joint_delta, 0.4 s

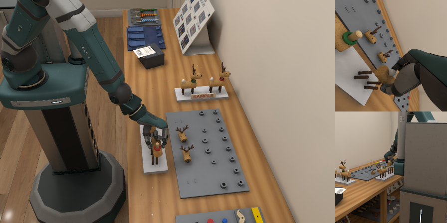R joints -60 32 122 -17 -37, 331 458 925, 41 -1 -91, 2 100 0, 17, tips 15 23 124, 15 67 125, 7 45 63. Torso joints 673. Base. Camera 940 401 1707, -70 11 -71, 13 99 2

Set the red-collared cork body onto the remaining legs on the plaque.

R497498522482503485t501513497i502487497m500500500 B500500500
